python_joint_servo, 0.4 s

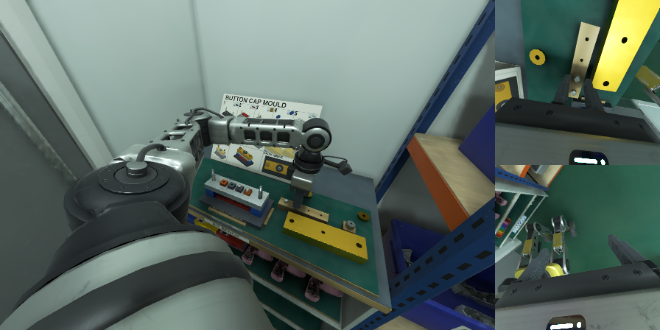R joints 150 89 -106 143 -52 114 -118, 200 -299 1053, 0 0 -100, 0 -100 0, 110. L joints 73 65 -74 115 84 -94 -11, 393 282 886, 0 0 -100, -86 -51 0, 26. Torso joints 361. Base. Head 58 35. Camera 87 75 1251, 43 69 -58, 85 -53 0
right.servo_j([2.624, 1.560, -1.849, 2.497, -0.901, 1.996, -2.056])
right.gripper.move(0.110)
left.servo_j([1.272, 1.138, -1.285, 2.005, 1.462, -1.633, -0.194])
left.gripper.move(0.026)
torso.move(0.361)
base.move(0.000, 0.000, 0.000)
head.move(1.014, 0.615)

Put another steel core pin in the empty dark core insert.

left.servo_j([1.243, 1.137, -1.299, 2.000, 1.433, -1.600, -0.198])
head.move(1.011, 0.615)
